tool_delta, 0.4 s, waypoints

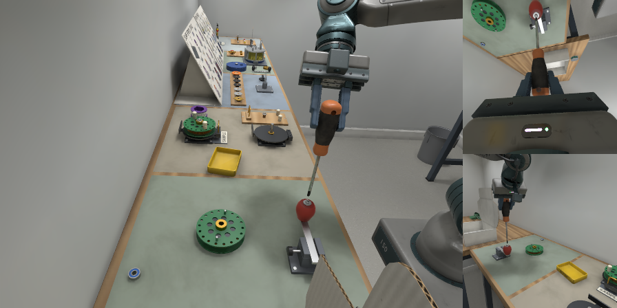R 178 220 448, -12 71 -69, 98 0 -17, 33. Camera 1348, 3 55 84, 100 -6 0

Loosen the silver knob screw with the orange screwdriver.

R502500508500500500467
